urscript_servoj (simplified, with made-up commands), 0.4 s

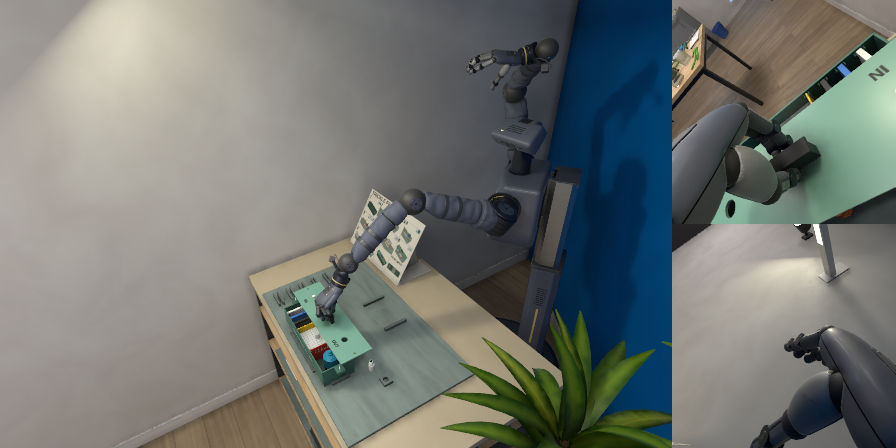R joints 163 12 -53 73 87 -104 36, 223 8 825, 68 7 -73, 59 54 60, 96, tips 15 -12 123, 21 106 124, 4 106 125, -13 107 122, -28 104 102. L joints 117 30 147 63 1 17 -159, 535 697 136, -7 4 -100, -52 -85 0, 8, tips 16 -34 124, 24 -57 125, 7 -57 125, -10 -42 56, -22 -41 51. Torso joints 694. Base. Camera -142 1558 1219, 48 -70 -53, -85 -52 -10
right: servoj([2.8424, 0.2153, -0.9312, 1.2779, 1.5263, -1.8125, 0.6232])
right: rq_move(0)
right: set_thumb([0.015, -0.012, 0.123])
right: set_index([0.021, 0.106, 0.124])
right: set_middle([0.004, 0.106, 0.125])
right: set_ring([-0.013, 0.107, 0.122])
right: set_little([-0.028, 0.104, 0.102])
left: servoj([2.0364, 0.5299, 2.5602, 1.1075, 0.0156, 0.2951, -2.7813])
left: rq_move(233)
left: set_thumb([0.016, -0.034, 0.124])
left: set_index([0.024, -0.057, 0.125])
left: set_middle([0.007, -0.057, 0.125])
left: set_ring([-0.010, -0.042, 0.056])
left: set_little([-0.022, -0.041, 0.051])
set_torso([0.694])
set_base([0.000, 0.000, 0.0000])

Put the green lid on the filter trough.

right: servoj([2.8421, 0.2169, -0.9306, 1.2793, 1.5268, -1.8130, 0.6235])
left: servoj([1.9240, 0.5924, 2.5826, 0.8706, 0.1041, 0.4081, -2.8609])
left: rq_move(255)
left: set_thumb([0.018, -0.060, 0.113])
left: set_index([0.021, -0.043, 0.119])
left: set_middle([0.005, -0.044, 0.118])
left: set_ring([-0.011, -0.042, 0.056])
left: set_little([-0.021, -0.041, 0.051])
set_base([0.000, 0.000, 0.0002])
